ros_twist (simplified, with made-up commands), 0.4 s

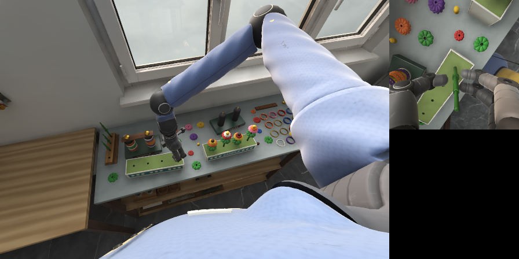R 534 -17 871, 1 1 -100, -91 -42 -1, 23, tips 0 -24 159, 15 22 160, -15 22 160. Base. Head -15 55. Camera 128 -23 1652, 55 -15 -82, -26 -97 0

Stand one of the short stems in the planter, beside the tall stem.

twist: {linear: {x: -0.001, y: 0.001, z: 0.151}, angular: {x: 0.00, y: 0.00, z: 0.00}}
gripper: {position: 0.024}
thumb: {thumb_x: 0.000, thumb_y: 0.000, thumb_z: 0.000}
index: {index_x: 0.000, index_y: 0.000, index_z: 0.000}
middle: {middle_x: 0.000, middle_y: 0.000, middle_z: 0.000}
cmd_vel: {linear: {x: 0.000, y: 0.000}, angular: {z: 0.000}}
head: {pan: 0.00, tilt: 0.00}
